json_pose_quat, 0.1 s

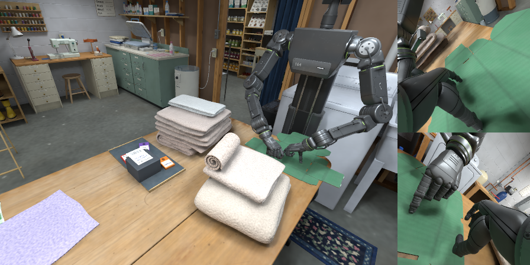R 474 63 33, 6 21 -98, 24 95 22, 22, tips 13 15 91, 14 63 91, 5 37 62, -8 34 55, -18 33 50. L 372 117 10, 0 -1 -100, -11 99 -1, 62, tips 13 12 103, 13 -88 104, 5 -37 63, -8 -33 56, -18 -32 50. Base. Camera 1342 330 654, -63 -59 -51, -70 71 3
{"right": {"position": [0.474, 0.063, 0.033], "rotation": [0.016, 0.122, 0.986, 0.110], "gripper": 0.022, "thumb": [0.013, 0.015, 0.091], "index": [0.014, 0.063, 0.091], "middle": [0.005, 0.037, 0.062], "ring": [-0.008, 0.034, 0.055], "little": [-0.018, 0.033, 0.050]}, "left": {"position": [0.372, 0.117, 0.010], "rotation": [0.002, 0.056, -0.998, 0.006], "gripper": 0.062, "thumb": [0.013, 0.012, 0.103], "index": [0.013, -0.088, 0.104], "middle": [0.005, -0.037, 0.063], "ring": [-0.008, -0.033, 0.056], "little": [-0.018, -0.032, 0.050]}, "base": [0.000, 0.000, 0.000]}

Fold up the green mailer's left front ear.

{"right": {"position": [0.475, 0.020, 0.061], "rotation": [0.013, 0.121, 0.986, 0.112], "gripper": 0.021, "thumb": [0.013, 0.016, 0.090], "ring": [-0.008, 0.034, 0.056]}, "left": {"position": [0.370, 0.119, -0.001], "rotation": [0.003, 0.054, -0.999, 0.003], "gripper": 0.047, "thumb": [0.009, -0.001, 0.106], "index": [0.014, -0.075, 0.107], "middle": [0.005, -0.036, 0.063], "little": [-0.018, -0.032, 0.051]}}
